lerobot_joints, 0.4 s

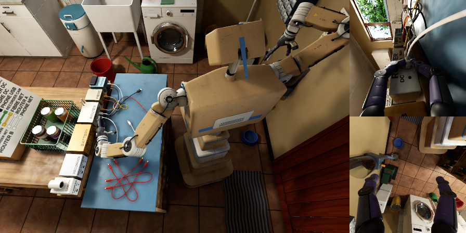R joints 10 131 7 129 -73 42 44, 226 -440 265, 0 0 -100, 0 100 0, 126, tips 0 -74 146, 0 74 147. L joints 132 137 -140 58 -13 59 45, 204 705 52, 99 4 -11, -11 -1 -99, 5, tips 0 12 145, 0 -10 145. Torso joints 567. Base. Camera -453 344 1077, 47 -9 -88, -24 -97 -3
{"right_j1.pos": 10.4, "right_j2.pos": 131.2, "right_j3.pos": 6.7, "right_j4.pos": 129.3, "right_j5.pos": -73.3, "right_j6.pos": 41.8, "right_j7.pos": 44.5, "right_grip.pos": 100, "right_thumb_x.pos": 0.0, "right_thumb_y.pos": -74.4, "right_thumb_z.pos": 146.1, "right_index_x.pos": 0.0, "right_index_y.pos": 73.6, "right_index_z.pos": 146.7, "left_j1.pos": 132.1, "left_j2.pos": 137.0, "left_j3.pos": -139.8, "left_j4.pos": 57.6, "left_j5.pos": -12.7, "left_j6.pos": 59.5, "left_j7.pos": 45.1, "left_grip.pos": 4, "left_thumb_x.pos": 0.0, "left_thumb_y.pos": 12.2, "left_thumb_z.pos": 145.0, "left_index_x.pos": 0.0, "left_index_y.pos": -9.7, "left_index_z.pos": 144.5, "t1.pos": 567.4, "forward.pos": 0.0, "left.pos": 0.0, "turn_left.pos": 0.0}

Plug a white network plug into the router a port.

{"right_j1.pos": 10.3, "right_j2.pos": 131.2, "right_j3.pos": 6.7, "right_j4.pos": 129.3, "right_j5.pos": -73.3, "right_j6.pos": 41.8, "right_j7.pos": 44.6, "right_grip.pos": 100, "right_thumb_x.pos": 0.0, "right_thumb_y.pos": -74.4, "right_thumb_z.pos": 146.1, "right_index_x.pos": 0.0, "right_index_y.pos": 73.6, "right_index_z.pos": 146.8, "left_j1.pos": 134.9, "left_j2.pos": 135.7, "left_j3.pos": -141.2, "left_j4.pos": 53.2, "left_j5.pos": -12.6, "left_j6.pos": 62.1, "left_j7.pos": 45.1, "left_grip.pos": 0, "left_thumb_x.pos": 0.0, "left_thumb_y.pos": -9.7, "left_thumb_z.pos": 133.6, "left_index_x.pos": 0.0, "left_index_y.pos": 21.8, "left_index_z.pos": 124.8, "t1.pos": 567.4, "forward.pos": 0.0, "left.pos": 0.1, "turn_left.pos": 0.0}
